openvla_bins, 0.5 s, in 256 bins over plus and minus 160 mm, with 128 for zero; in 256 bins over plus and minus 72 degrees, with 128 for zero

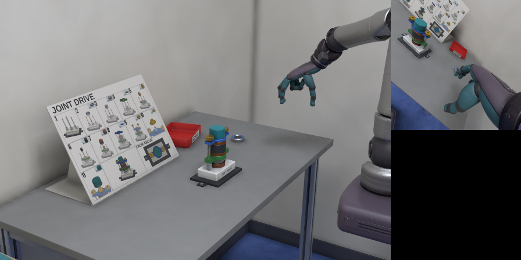R 331 -95 1840, 1 94 35, -93 -12 35, 81, tips 15 -1 124, 24 95 126, 6 95 125, -10 40 66, -22 39 59. Base. Camera 749, 0 -94 -35

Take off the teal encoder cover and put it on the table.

46 141 86 128 112 123 217 128 128 128 128 128 128 128 128 128 128 128 128 128 128 128 128 128 128
